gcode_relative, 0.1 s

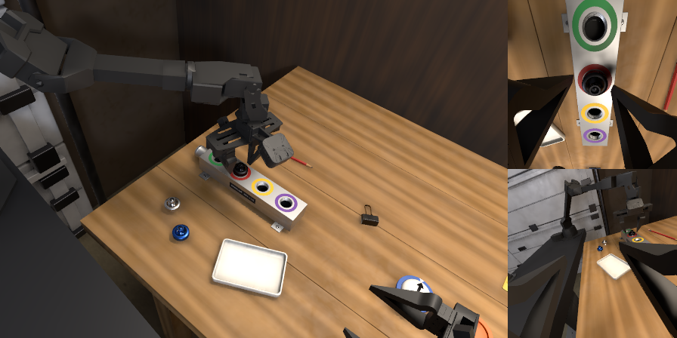R 340 -217 195, -6 99 -11, 100 6 -3, 66. L 492 126 64, -2 0 -100, 98 -19 -2, 49. Camera 113 -192 610, 53 40 -74, 68 -73 9

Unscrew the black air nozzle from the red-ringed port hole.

T2 G91 G1 X0.0 Y0.0 Z0.0 A-0.2 B0.0 C-12.1 S48.7
